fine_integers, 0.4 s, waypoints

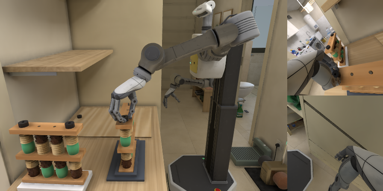R 223 -246 792, -38 0 -93, 93 2 -38, 104, tips 9 -10 133, 25 112 135, 7 113 135, -11 113 131. L 526 731 1116, -1 0 -100, -90 -43 1, 20, tips 16 -33 134, 26 -68 136, 7 -71 135, -12 -63 131. Base. Camera 446 1361 1400, 2 -95 -31, -100 -2 -1
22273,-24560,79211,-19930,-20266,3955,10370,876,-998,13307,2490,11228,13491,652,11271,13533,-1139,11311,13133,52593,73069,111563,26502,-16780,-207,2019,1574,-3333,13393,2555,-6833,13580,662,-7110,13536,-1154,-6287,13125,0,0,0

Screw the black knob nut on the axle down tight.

22282,-24646,79204,-19975,-20300,3943,10370,877,-993,13309,2491,11221,13493,655,11266,13535,-1140,11305,13136,52590,73269,111763,19560,-24581,-123,530,1750,-5307,12731,2355,-5433,13079,662,-6287,13245,-1155,-6277,13126,1,-24,2
